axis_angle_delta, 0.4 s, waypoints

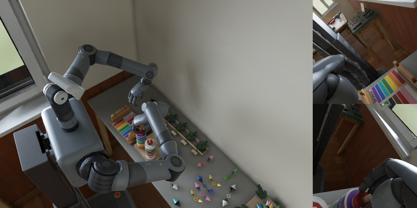R 379 106 201, 0 0 -100, -82 57 0, 27, tips 17 24 124, 25 68 125, 6 67 125, -14 65 121. L 451 294 240, 0 0 -100, 99 17 0, 44, tips 16 -17 123, 26 -77 124, 6 -77 125, -15 -77 121. Camera 68 -662 1479, 29 55 -78, 88 -48 -1

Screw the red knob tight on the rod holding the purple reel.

right position: 0.0 0.0 -0.4; rotation: 0.00 0.00 -1.00 15.2; gripper: 0.9; thumb: 0.3 2.7 -0.8; index: -0.1 -1.3 -0.4; middle: 0.0 -0.7 -0.3; ring: 0.0 -0.2 0.0
left position: 0.0 0.0 0.0; thumb: 0.0 0.0 0.0; index: 0.0 0.0 0.0; middle: 0.0 0.0 0.0; ring: 0.0 0.0 0.0
